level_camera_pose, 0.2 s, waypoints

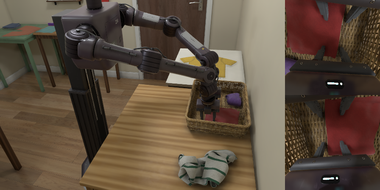R 288 797 960, 10 99 13, 96 -6 -28, 49. L 320 797 1052, 1 99 -17, -96 6 27, 49. Base. Camera 820, -4 54 84, 100 8 0
R572699490510599513596494472049 L580699513501599483404506527049 B500500500

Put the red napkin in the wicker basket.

R573700490510599513596494472029 L581700513501599483404506527029
